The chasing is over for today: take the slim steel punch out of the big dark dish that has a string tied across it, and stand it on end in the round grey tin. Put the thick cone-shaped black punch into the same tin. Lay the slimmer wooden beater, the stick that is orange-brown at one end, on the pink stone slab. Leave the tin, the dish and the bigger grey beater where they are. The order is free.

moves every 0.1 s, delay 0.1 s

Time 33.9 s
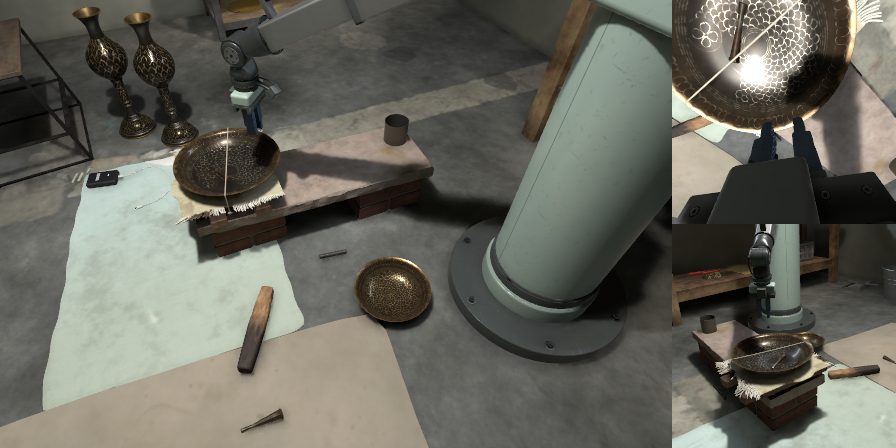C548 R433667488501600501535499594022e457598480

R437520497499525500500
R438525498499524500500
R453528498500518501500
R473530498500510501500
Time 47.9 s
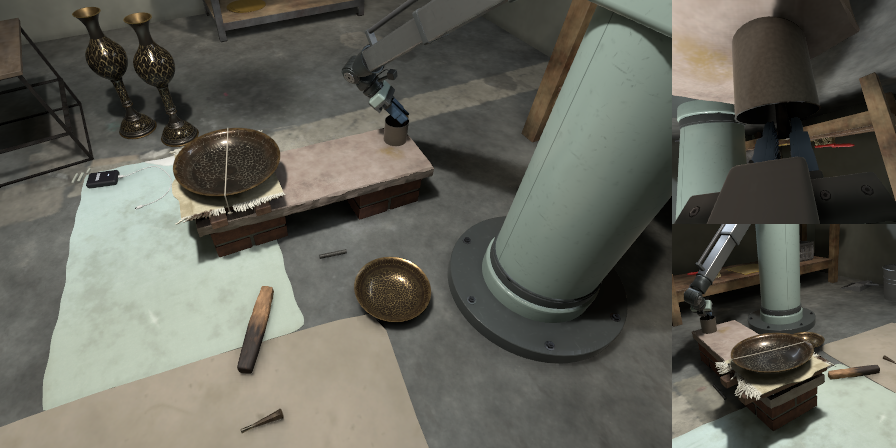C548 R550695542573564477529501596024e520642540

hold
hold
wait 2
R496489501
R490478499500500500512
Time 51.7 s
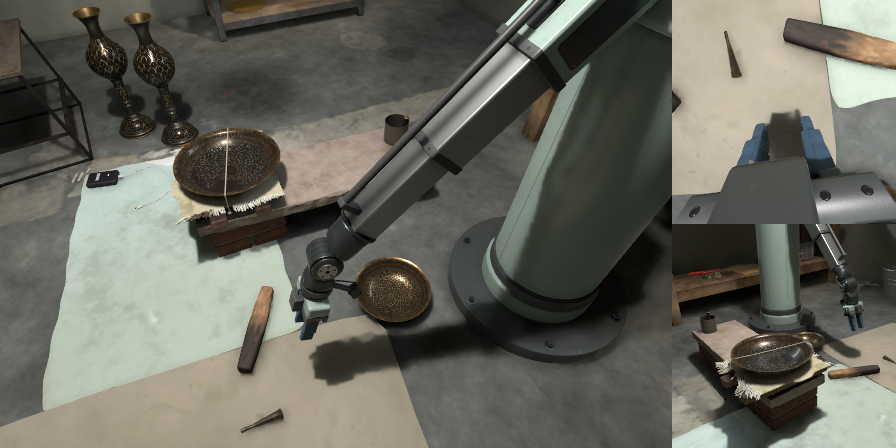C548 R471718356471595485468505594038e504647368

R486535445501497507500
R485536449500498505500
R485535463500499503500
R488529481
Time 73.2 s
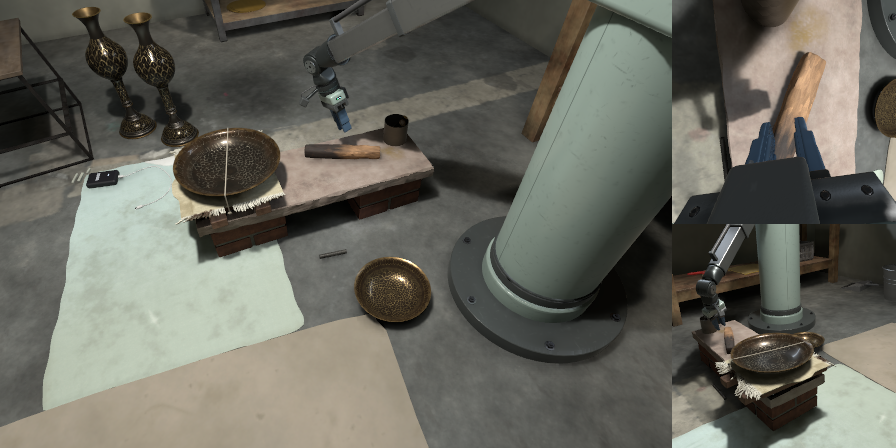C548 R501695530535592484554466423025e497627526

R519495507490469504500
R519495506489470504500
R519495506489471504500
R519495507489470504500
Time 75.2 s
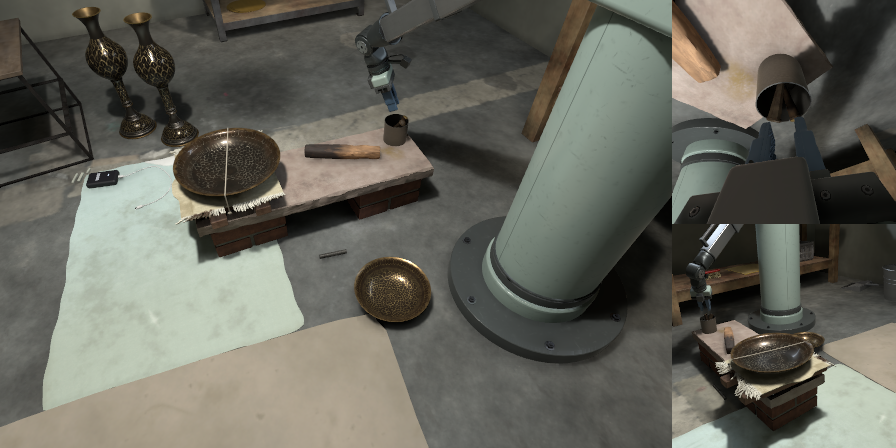C548 R542684544539592492513503599025e533617533

R521512503494483501500
R512510502497491500500
hold
hold
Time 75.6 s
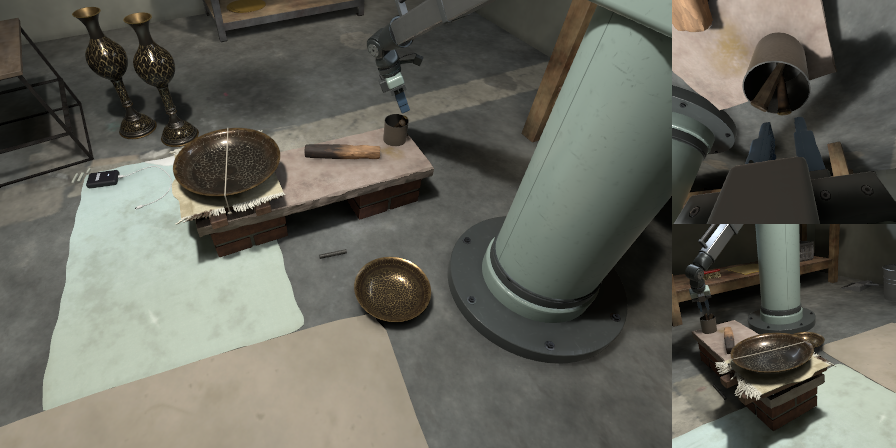C548 R549688546539592493491511599025e538620533

hold
R503506500
R506512500
R506514500
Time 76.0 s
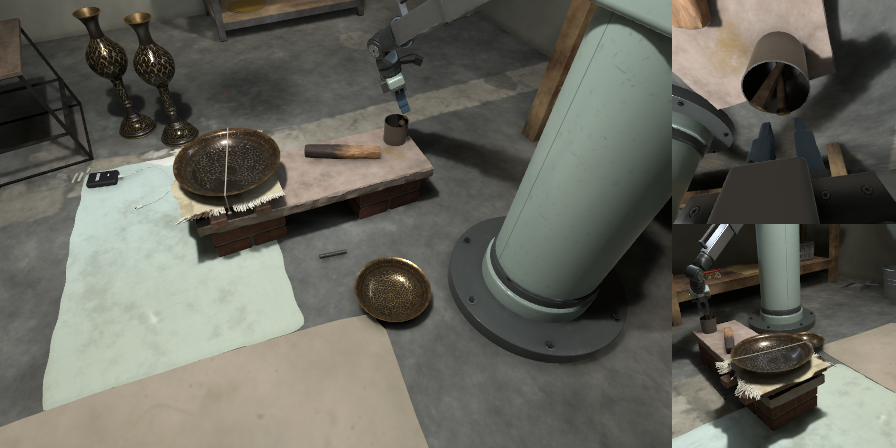C548 R550690546539592493491511599025e539622533

R505513499
R504509499
R503506500
R502505500
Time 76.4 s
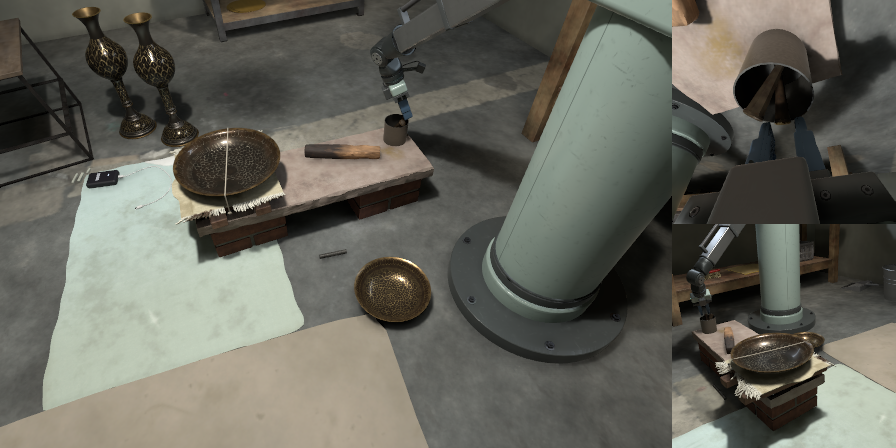C548 R552694546539592493491511599025e540626533

R502505500
R501504500
hold
R500501499500500500475
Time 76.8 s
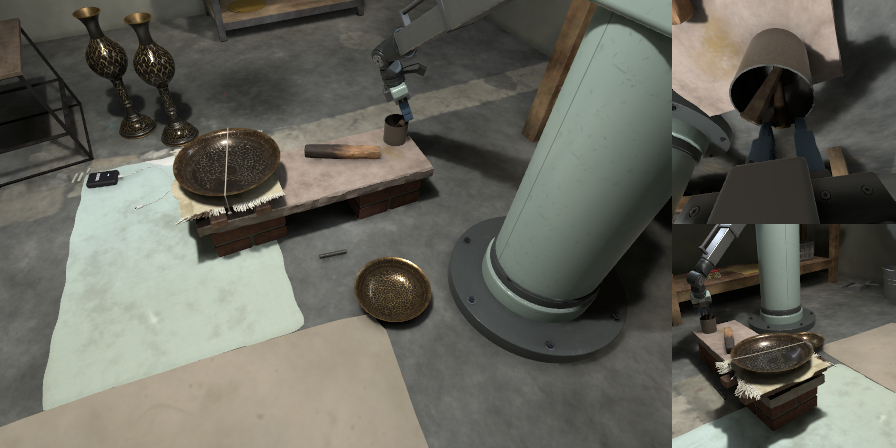C548 R552696546539592494491511599025e541627533

hold
hold
hold
hold
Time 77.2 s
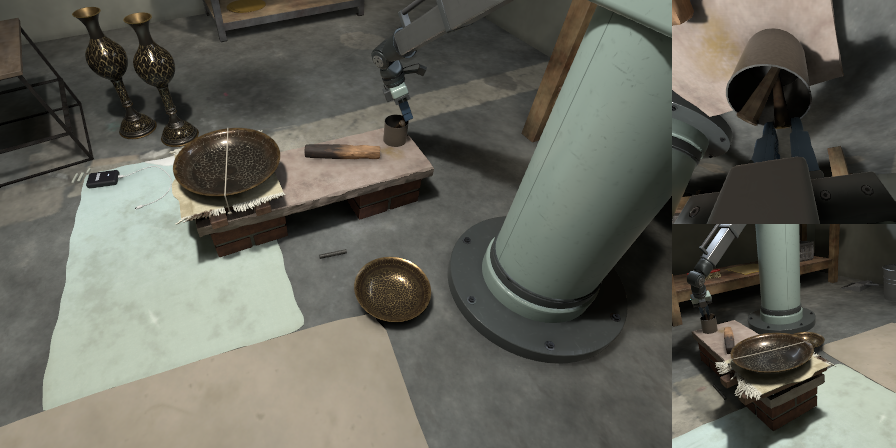C548 R552696546539592494491510599017e541627533

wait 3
R500498500500501499500
R499496500499502497500
R499494501499504494500
R499495501498507491500
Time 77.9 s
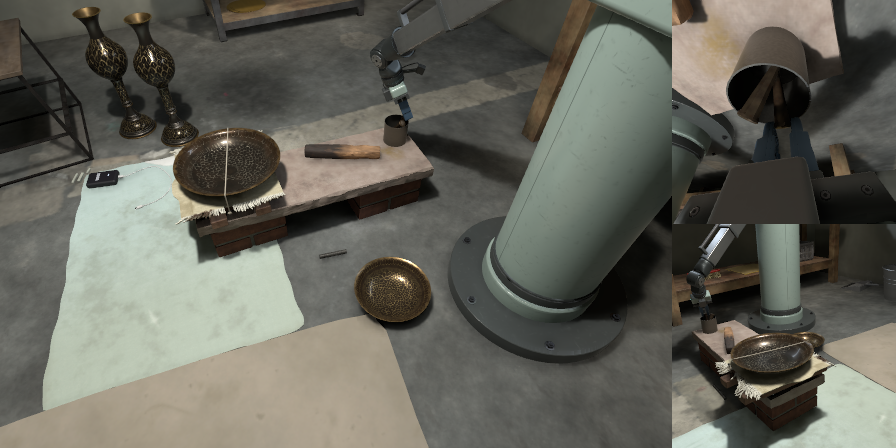C548 R552695546542590492493511599017e540627534

R499495500498508490500
R499496500498508489500
R499496501498508490500
R499496502497508490500
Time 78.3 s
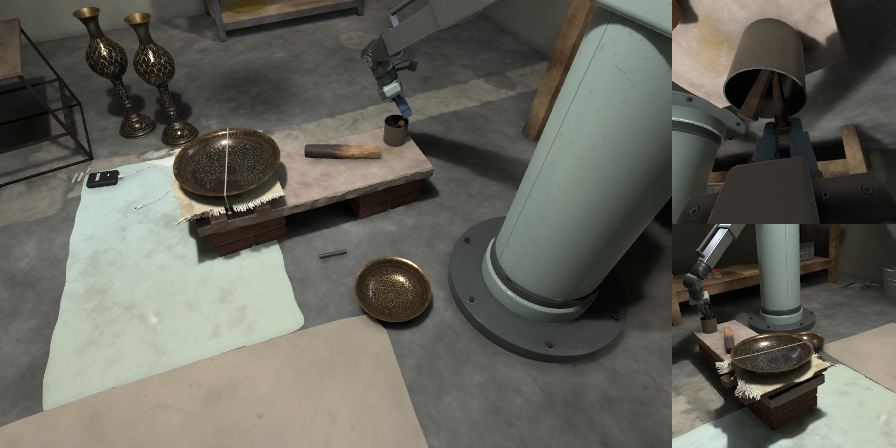C548 R552693546555582484508514599017e532630539

R499496502497508490500
R499497501498507489500
R499498501498507490500
R499499502497507490500
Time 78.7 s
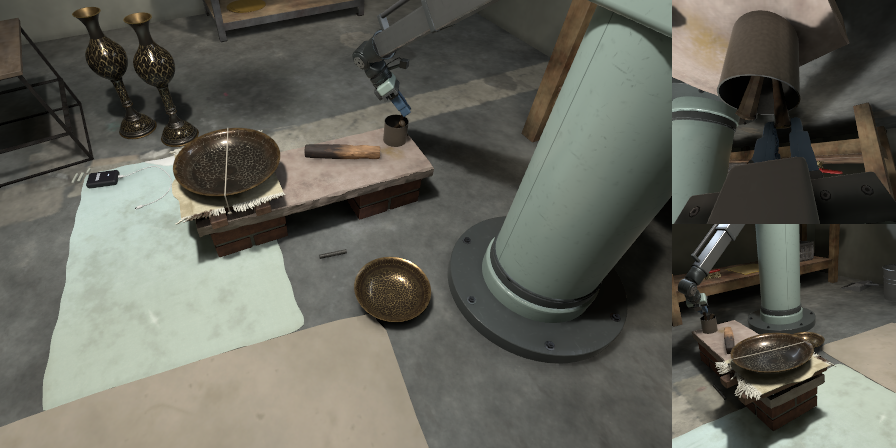C548 R551691546564572475521515597017e526635545

R500501502498506493500
R500502501499503496500
hold
R500501500
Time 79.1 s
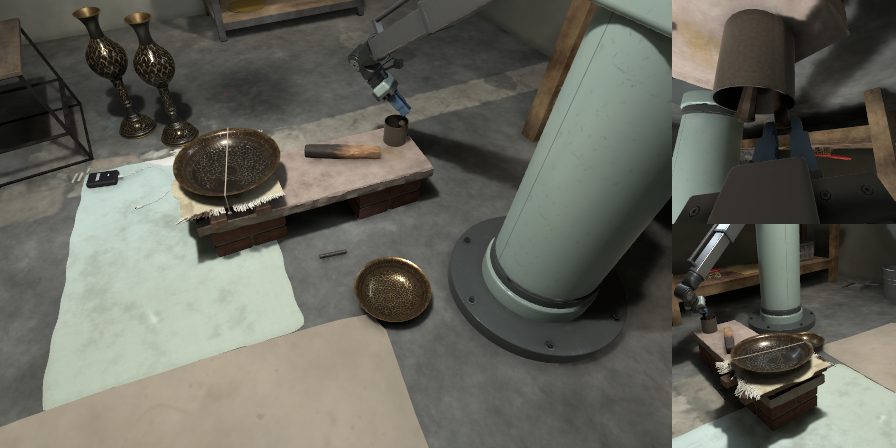C548 R551692547568567470528515595017e524638548

hold
hold
R500500500500500500513
hold
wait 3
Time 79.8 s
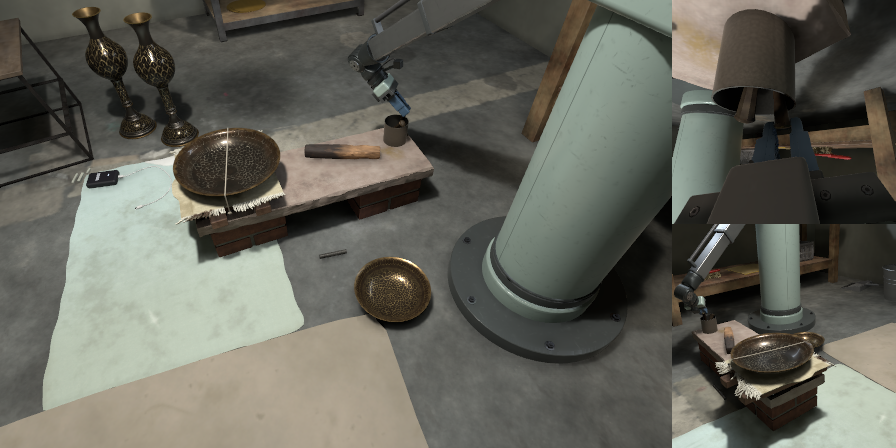C548 R551692547568567470528515595026e524638548

hold
R499499500
R497493501
R494484502500501500540
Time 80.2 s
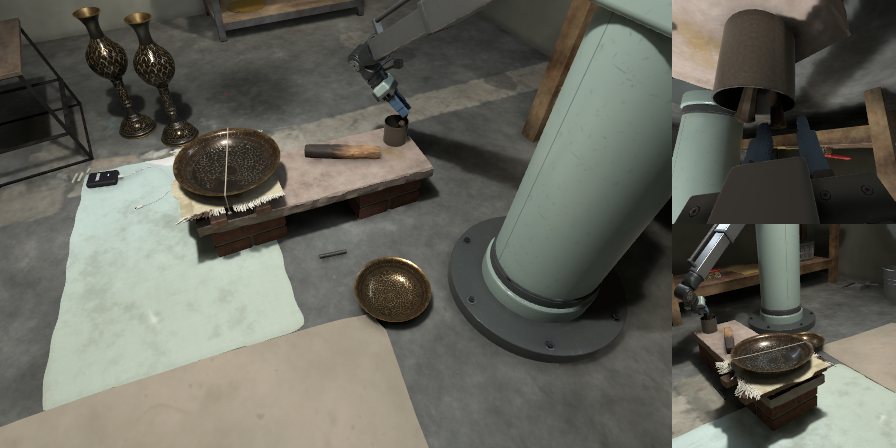C548 R551692547568567470528515595030e524637549

R490473504500500500540
R487463505500500500540
R486452505500500500540
R486448506500500500540
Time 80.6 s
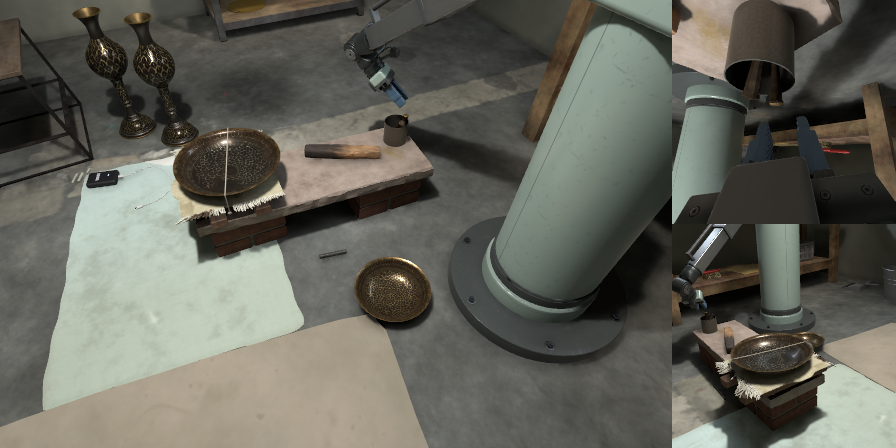C548 R546679549567567469528515595039e520623550

R488454505500500499537
R492466504
R496482502
R499495501
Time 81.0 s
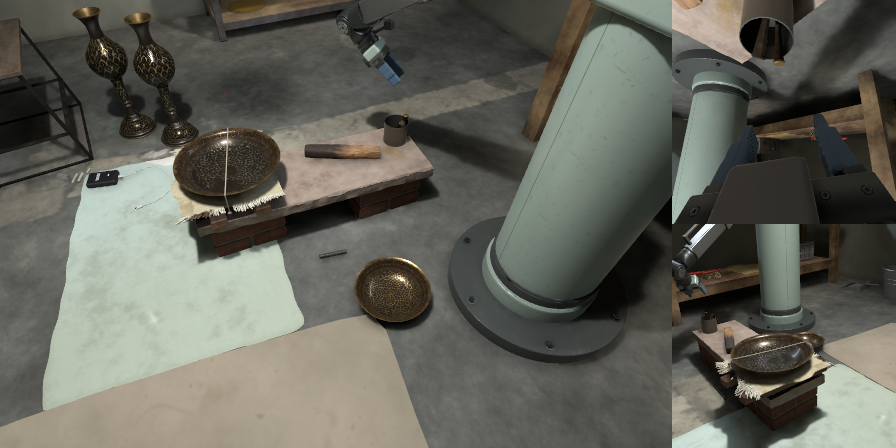C548 R542661551568567469528515595075e516610551

hold
hold
R500500500
hold
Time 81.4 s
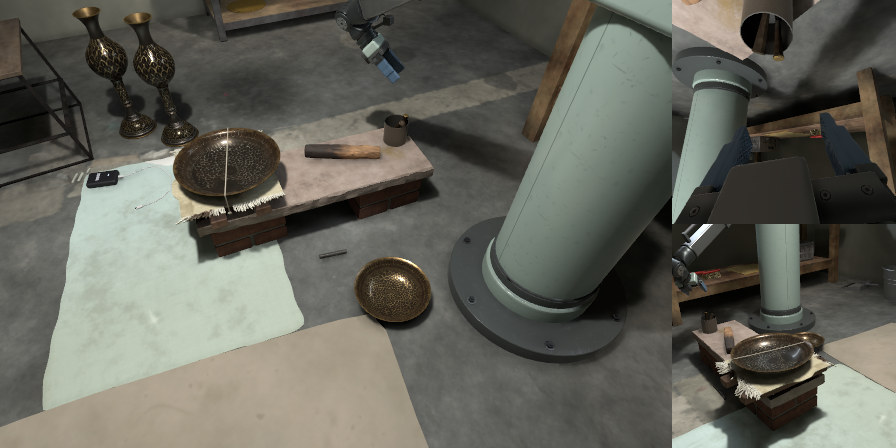C548 R542661551568567469528515595081e516610551

hold
hold
hold
hold
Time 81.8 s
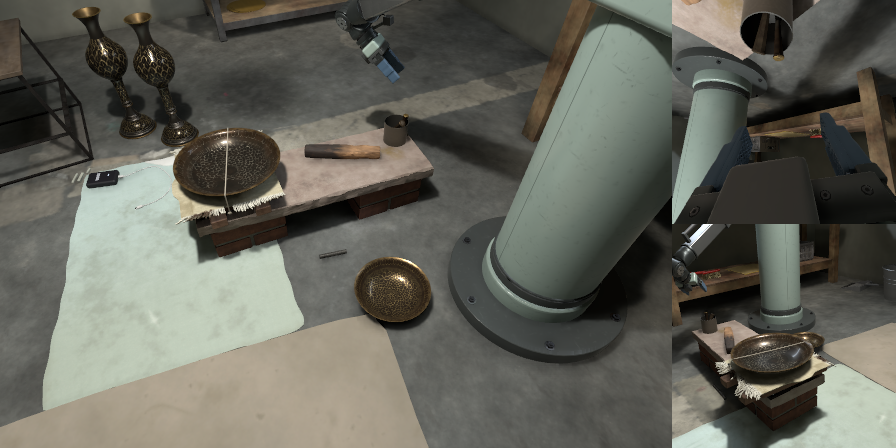C548 R542661551568567469528515595081e516610551

hold
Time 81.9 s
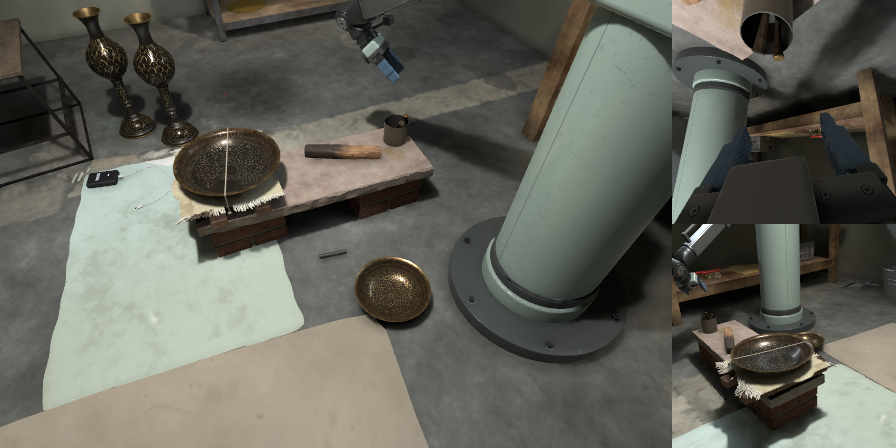C548 R542661551568567469528515595081e516610551

hold
hold
hold
hold
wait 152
done
